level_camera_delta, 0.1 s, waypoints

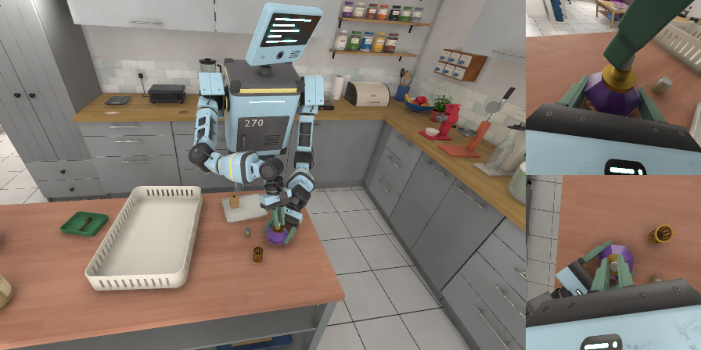R 100 645 632, 20 93 -32, -85 0 -53, 14. L 95 718 632, -49 37 -79, -85 0 53, 80. Base. Camera 744, 3 57 82, 100 -6 0

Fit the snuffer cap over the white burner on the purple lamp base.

R500499500500500500526 L500500500500501500490 B500500500
